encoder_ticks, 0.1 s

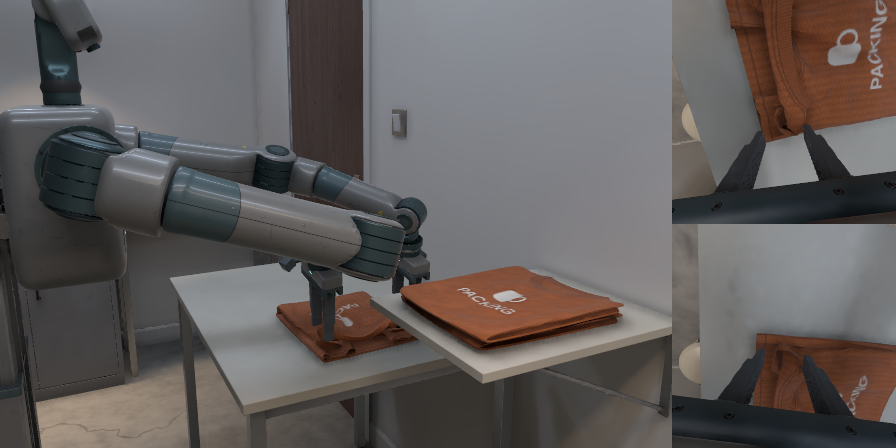R joints 73 19 -94 103 68 -73 86, 549 32 869, 8 19 -98, -1 98 19, 58. L joints 83 -3 -109 42 -92 76 -132, 771 35 868, 8 19 -98, -2 98 18, 58. Torso joints 775. Base. Camera 57 -1153 1411, 40 89 -23, 91 -41 -1
2881,2261,975,3221,2819,1213,3032,58,2987,2019,807,2526,996,2913,546,58,775,0,0,2048

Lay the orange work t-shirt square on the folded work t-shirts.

2913,2228,973,3198,2865,1148,3039,59,3003,2059,841,2569,1026,2904,531,60,775,0,0,2048
